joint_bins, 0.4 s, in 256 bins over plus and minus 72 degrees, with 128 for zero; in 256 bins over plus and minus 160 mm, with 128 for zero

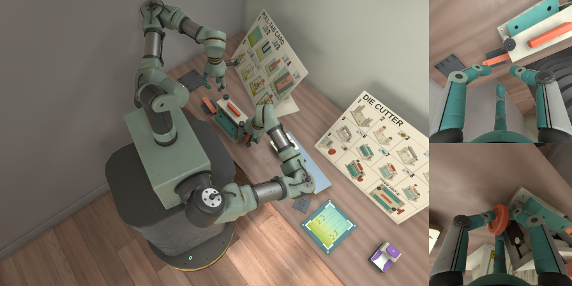R joints 67 11 -77 107 -142 109 136, 394 75 39, -5 26 -97, -17 95 26, 20, tips 0 -19 146, 16 7 146, -16 7 146. L joints 122 67 -112 135 -109 104 -44, 340 299 183, 0 0 -100, 24 -97 0, 39, tips 0 27 147, 24 -14 146, -24 -14 147. Torso joints 325. Base. Camera -24 -430 1110, 21 44 -87, 89 -45 -1

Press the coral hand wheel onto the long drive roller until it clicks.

128 127 128 127 128 128 129 9 128 128 128 129 126 128 127 126 129 128 128 128 128 128 128 128 70 128 128 128 128 128 128 128 128 128 128 128 128 128
